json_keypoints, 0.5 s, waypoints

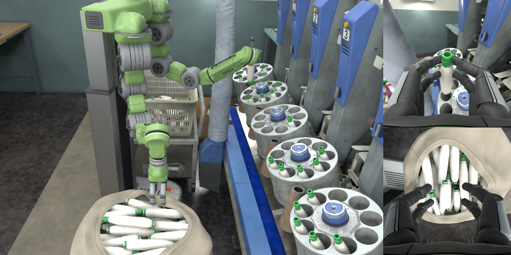R 242 -481 774, 1 0 -100, 18 -98 0, 58, tips 18 -37 146, 18 37 146, -18 38 146, -18 -37 147. L 552 368 1072, 12 96 -24, 99 -12 1, 12, tips 18 13 146, 18 -14 145, -18 -19 147, -18 19 147. Base. Camera 464 -1323 1566, -12 86 -50, 99 15 3
{"right": {"points": [240.8, -481.7, 894.1, 234.7, -442.9, 774.1, 248.4, -519.8, 774.0], "thumb": [18.1, -36.9, 146.0], "index": [18.4, 37.2, 146.4], "middle": [-18.4, 37.6, 146.2], "ring": [-18.4, -37.2, 146.7]}, "left": {"points": [537.3, 252.9, 1101.6, 567.6, 366.5, 1072.5, 536.3, 370.3, 1072.2], "thumb": [18.5, 13.2, 145.8], "index": [18.4, -14.4, 145.5], "middle": [-18.4, -19.4, 147.0], "ring": [-18.4, 18.7, 146.9]}, "base": [0.0, 0.0, 0.000]}

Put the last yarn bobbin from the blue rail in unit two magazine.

{"right": {"points": [171.7, -480.0, 815.5, 165.8, -440.9, 695.5, 171.4, -519.7, 695.5], "thumb": [18.1, -36.2, 146.1], "index": [18.4, 37.6, 146.3], "middle": [-18.4, 37.4, 146.2], "ring": [-18.4, -37.3, 146.2]}, "left": {"points": [522.4, 277.7, 1004.2, 551.6, 390.8, 974.7, 531.9, 393.5, 972.5], "thumb": [18.5, 0.6, 140.0], "index": [18.4, 3.5, 137.6], "middle": [-18.4, 6.3, 136.2], "ring": [-18.4, -5.3, 136.9]}}
